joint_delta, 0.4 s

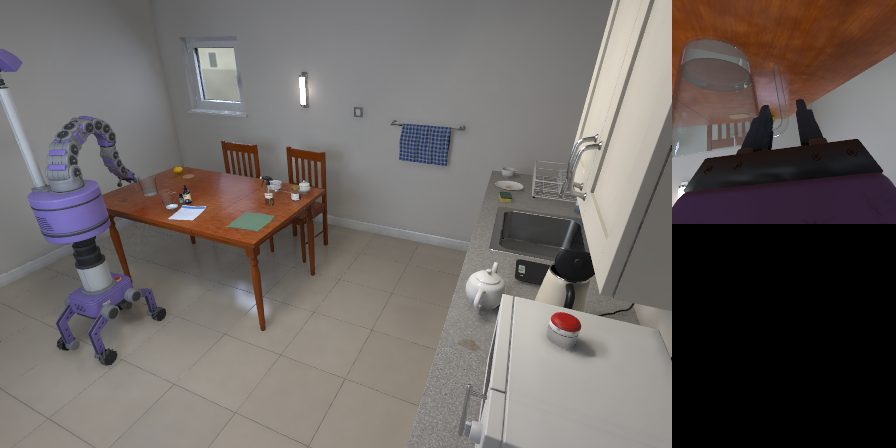R joints -23 20 9 29 -8 -14 -11, 627 207 115, 67 27 -69, -37 93 1, 35. Torso joints 167. Base. Camera -1322 -2155 1078, 83 32 -45, 35 -94 -2

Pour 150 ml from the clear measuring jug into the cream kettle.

R479518505478491510522500 B500500500
